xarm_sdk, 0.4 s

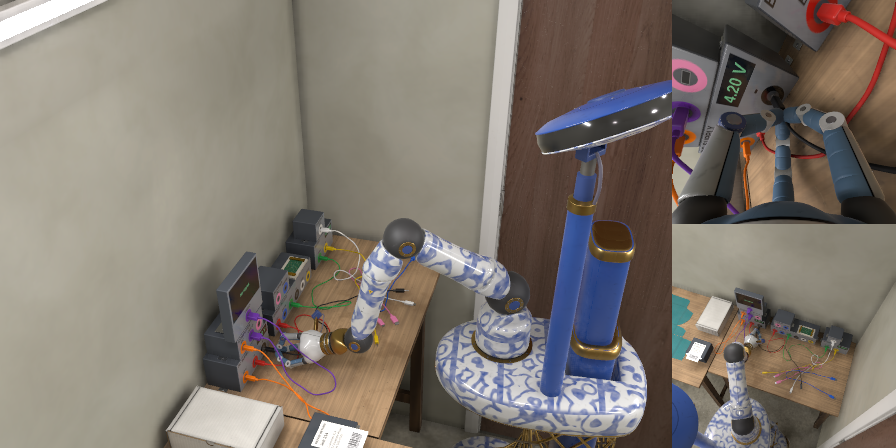R 654 100 865, 91 -9 -40, -40 4 -92, 0, tips 0 -8 143, 7 3 142, -6 2 142. Base. Camera 140 1453 2189, 20 -82 -54, -98 -21 -4
arm.set_servo_cartesian([653.6, 99.9, 864.5, -113.5, 0.2, -95.8])
arm.set_gripper_position(0)
arm.move_thumb(0.0, -7.7, 142.7)
arm.move_index(7.4, 2.6, 142.3)
arm.move_middle(-6.3, 1.9, 142.2)
base.move(0.0, 0.0, 0.0)

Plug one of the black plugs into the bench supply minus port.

arm.set_servo_cartesian([654.2, 99.8, 866.8, -113.5, 0.2, -95.8])
arm.set_gripper_position(205)
arm.move_thumb(0.0, 17.9, 124.1)
arm.move_index(-24.2, -14.4, 111.8)
arm.move_middle(25.6, -14.8, 110.9)
base.move(0.1, 0.0, 0.0)
